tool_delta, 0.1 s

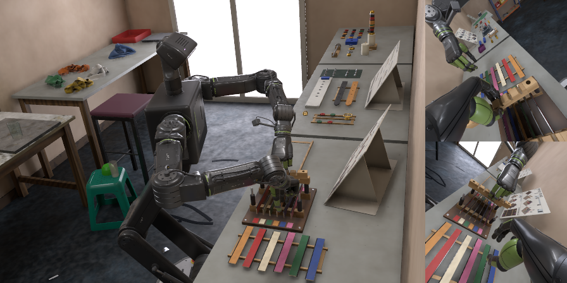R 117 860 1200, -1 100 0, 46 0 89, 35, tips 15 21 125, 23 72 126, 6 72 125, -10 40 66, -21 39 60. L 135 878 1416, 1 100 1, 26 -1 97, 13, tips 15 -33 124, 24 -60 125, 6 -61 125, -10 -43 56, -22 -41 51. Base. Camera 1051, -6 45 89, 99 13 0

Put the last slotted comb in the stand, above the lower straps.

R500500500500500500499t500500500i500500500m500500500r500500500l501500499 L513467508501500514487t502484495i499509497m500507497r500500500l500500501 B500500500
